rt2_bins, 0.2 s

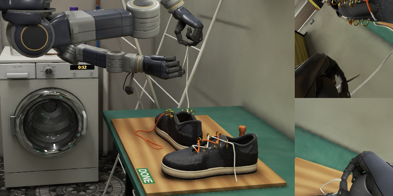R 594 96 301, -6 6 -100, 96 -26 -7, 0, tips 18 39 107, 19 51 108, 6 45 64, -10 43 56, -22 42 51. L 579 87 229, 99 15 7, -15 98 11, 0, tips 18 -39 107, 19 -52 109, 7 -45 63, -10 -43 56, -22 -42 51. Base. Camera 113 -1385 526, 22 94 -25, 98 -22 3

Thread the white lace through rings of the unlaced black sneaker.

0 128 128 128 128 128 128 238 128 118 130 126 140 130 128 128 134 128 128 132 129 126 133 128 128 129 128 128 128 255 128 128 128 128 128 128 128 128 128 128 128 128 128 128 128 128 128 128
